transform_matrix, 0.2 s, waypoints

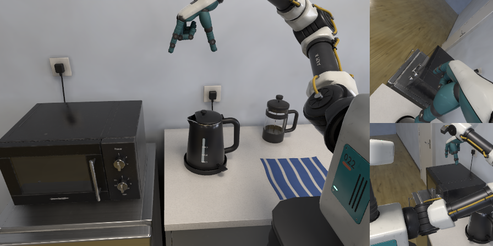R 303 -411 1430, 0 0 -100, 100 7 0, 72, tips 15 -12 123, 15 105 124, 6 44 74, -9 40 66, -21 39 59. Camera 372 335 1595, -6 -88 -47, -100 7 0
matrix: -0.067 0.998 0.003 0.303 0.998 0.067 0.001 -0.411 0.001 0.003 -1.000 1.430; gripper: 0.072; thumb: 0.015 -0.012 0.123; index: 0.015 0.105 0.124; middle: 0.006 0.044 0.074; ring: -0.009 0.040 0.066; little: -0.021 0.039 0.059

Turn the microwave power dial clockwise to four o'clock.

matrix: -0.162 0.987 -0.002 0.330 0.987 0.162 0.000 -0.420 0.000 -0.002 -1.000 1.405; index: 0.015 0.106 0.124; middle: 0.006 0.044 0.075; ring: -0.010 0.040 0.067; little: -0.021 0.039 0.060
